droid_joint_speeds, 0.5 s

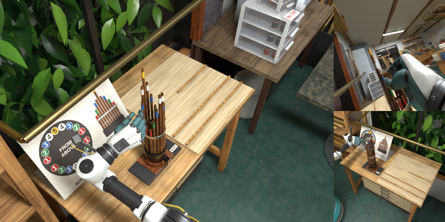R joints 40 22 51 -89 -101 142, 473 -577 357, 10 -99 -11, -80 -14 58, 9, tips 15 30 124, 15 64 125, 7 44 74, -10 40 66, -21 39 60. Torso joints 360. Base. Camera 139 -11 1136, 24 -60 -76, -93 -37 0

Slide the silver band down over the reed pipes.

[0.05, 0.05, -0.13, 0.02, 0.03, 0.11, 0.91, 0.000, 0.000, 0.000, 0.000, 0.000, 0.000, 0.000, 0.000, 0.000, 0.000, 0.000, 0.000, 0.000, 0.000, 0.000, 0.000, 0.000, 0.000, 0.000]
